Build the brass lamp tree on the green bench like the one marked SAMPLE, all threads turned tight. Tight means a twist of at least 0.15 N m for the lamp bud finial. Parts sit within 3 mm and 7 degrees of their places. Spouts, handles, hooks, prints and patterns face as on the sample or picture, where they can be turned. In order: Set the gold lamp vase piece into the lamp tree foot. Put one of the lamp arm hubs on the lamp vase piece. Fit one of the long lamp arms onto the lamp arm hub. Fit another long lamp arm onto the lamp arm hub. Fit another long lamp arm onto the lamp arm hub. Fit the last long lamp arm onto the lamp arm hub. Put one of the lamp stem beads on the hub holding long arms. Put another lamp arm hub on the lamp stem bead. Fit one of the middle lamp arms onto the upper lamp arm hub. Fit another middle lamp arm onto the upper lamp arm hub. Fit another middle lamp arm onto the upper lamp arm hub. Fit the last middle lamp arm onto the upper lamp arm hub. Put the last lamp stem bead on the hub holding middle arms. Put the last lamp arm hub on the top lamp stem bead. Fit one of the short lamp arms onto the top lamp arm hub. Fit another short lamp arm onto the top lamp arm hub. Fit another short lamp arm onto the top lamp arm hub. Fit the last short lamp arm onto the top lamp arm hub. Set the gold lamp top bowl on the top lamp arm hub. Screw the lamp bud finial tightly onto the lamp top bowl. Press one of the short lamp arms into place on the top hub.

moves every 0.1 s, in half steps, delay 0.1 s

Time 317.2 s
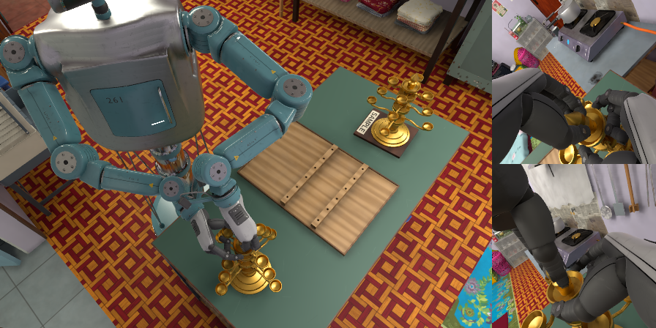C557 R483716328590542488487500401032t515513624i515578625m506543569e374689378 L485709327500600500440500580012t516468624i524443625m506439625e519664404

Rt502531493i504468492m500500497 L502514501502562501500m500516493e532490537
Rt502530493i504469492m500500497 L502516501502566501500
Rt502528494i503471493 L502516501504566501500
Rt502527495i503472494m500501498 L502516501504564501500
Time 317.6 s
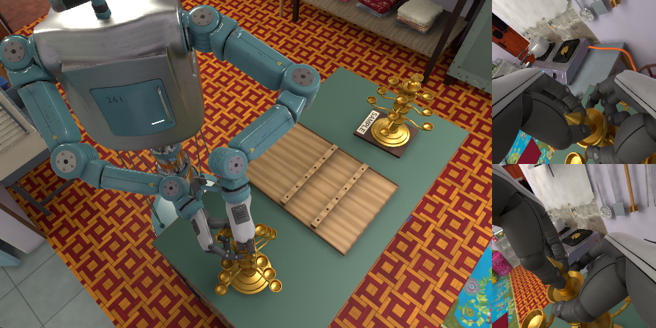C557 R483716328590542488487500401033t515513624i515578625m506543565e374689378 L485709327501600499479502598012t517468624i524443625m505440625e525662411

Rt502526495i503473494 L502516501504560501500
Rt502525495m500501498 L502516501504556501500t499471488m500514494
Ri504474494 L502516501504552501500
L502516501504550501500
